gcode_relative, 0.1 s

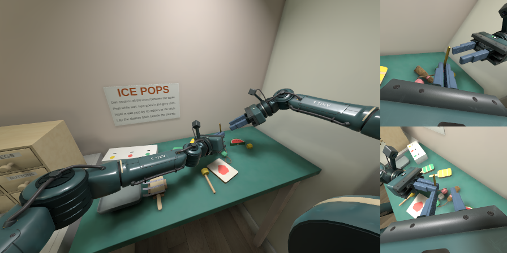R 499 -397 137, 45 65 -61, 81 -59 -4, 34. L 501 -341 101, 46 -88 -11, -82 -47 33, 4. Base. Camera 113 -35 400, 81 -33 -48, -38 -92 0

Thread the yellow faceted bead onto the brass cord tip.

T1 G91 G1 X-2.8 Y-7.2 Z-6.0 A-3.2 B1.2 C1.5 S34.4
T2 G91 G1 X0.0 Y0.0 Z0.0 A0.0 B0.0 C0.0 S0.4
